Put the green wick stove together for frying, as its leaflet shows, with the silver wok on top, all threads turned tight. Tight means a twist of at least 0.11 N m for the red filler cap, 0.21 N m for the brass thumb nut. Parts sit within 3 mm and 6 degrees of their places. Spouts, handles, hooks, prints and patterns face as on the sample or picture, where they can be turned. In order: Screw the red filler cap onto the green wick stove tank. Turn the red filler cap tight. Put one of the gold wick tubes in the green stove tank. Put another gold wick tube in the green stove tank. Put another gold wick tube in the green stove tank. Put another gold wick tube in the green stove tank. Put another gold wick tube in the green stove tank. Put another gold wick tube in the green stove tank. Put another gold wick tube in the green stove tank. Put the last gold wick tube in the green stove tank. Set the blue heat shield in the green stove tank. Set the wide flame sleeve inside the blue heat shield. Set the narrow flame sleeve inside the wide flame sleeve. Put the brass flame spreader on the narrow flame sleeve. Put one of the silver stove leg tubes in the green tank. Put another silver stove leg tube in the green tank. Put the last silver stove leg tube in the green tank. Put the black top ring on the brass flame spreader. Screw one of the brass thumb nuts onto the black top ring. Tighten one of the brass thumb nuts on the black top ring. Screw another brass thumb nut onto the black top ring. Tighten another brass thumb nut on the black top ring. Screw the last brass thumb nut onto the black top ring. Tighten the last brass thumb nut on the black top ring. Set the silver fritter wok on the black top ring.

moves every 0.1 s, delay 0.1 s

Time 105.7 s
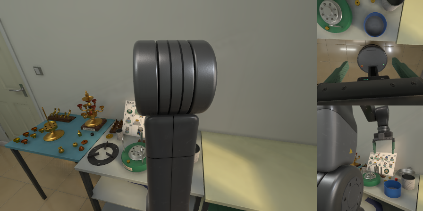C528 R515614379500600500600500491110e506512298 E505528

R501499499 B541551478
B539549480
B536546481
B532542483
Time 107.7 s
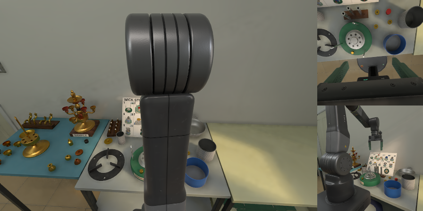C536 R510611380500600500600500494110e503508299 E503536

E488549
hold
hold
hold
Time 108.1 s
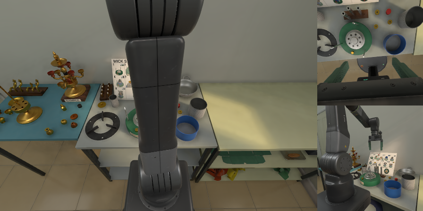C547 R502606384500600500600500500110e499504302 E500548

hold
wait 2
R504508505500495500460
R509518511500490500460
R514527518500486500460
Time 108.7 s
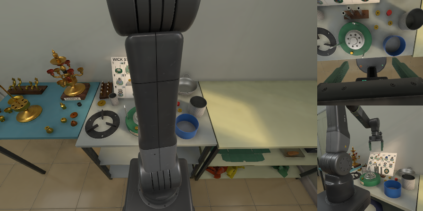C548 R503609385500600500600500505110e499504304 E500548

R516532521500483500460
R517535522500481500464
R517535522501481500500
R517535522501481500500
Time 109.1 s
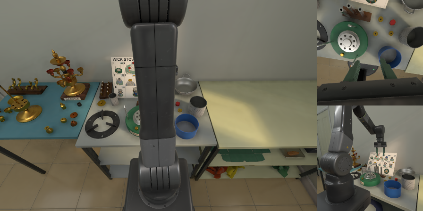C548 R510623394500600499595501531050e499508320 E500548

R517534522500481500500
R517535522500481499500
R517535522501481499500
R517534521501481500500
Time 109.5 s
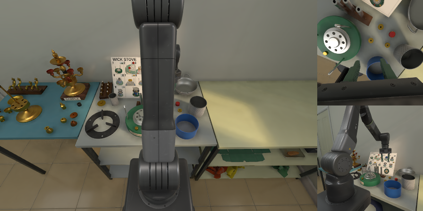C548 R518639404500600499582500557050e501515338 E500548

R517533522501481500500
R517534522501481500500
R517534521500481500500
R517534521500481500500
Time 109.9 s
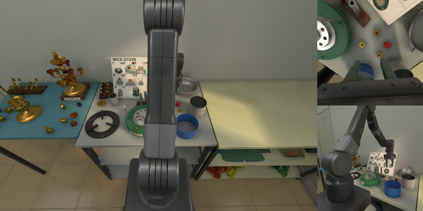C548 R525654414500600500563501578050e505525354 E500548

R517534522501481500500
R517535522501481500500
R517536521501482500500
R514535518501484500500
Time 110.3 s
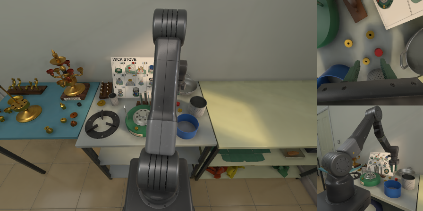C548 R533670424499600500537501593050e510539367 E500548

R511531514500487499500
R506523507500493499500
R502515502501498500500
R500506500
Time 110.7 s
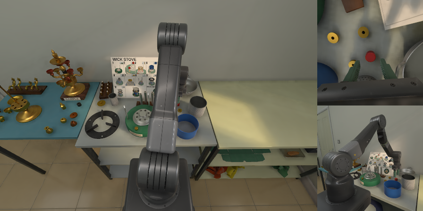C548 R537683429500600499523501597050e513551376 E500548

hold
R499499499
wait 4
R500499498
hold
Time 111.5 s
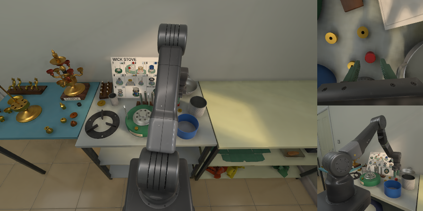C548 R537684429500600500523500597050e514552377 E500548

hold
hold
R499510500
R499521500
R499522500
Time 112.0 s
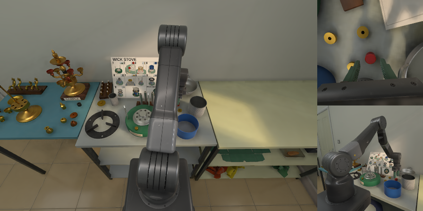C548 R537687429500600500523500597050e514553378 E500548

R500515500
R500508499
hold
hold
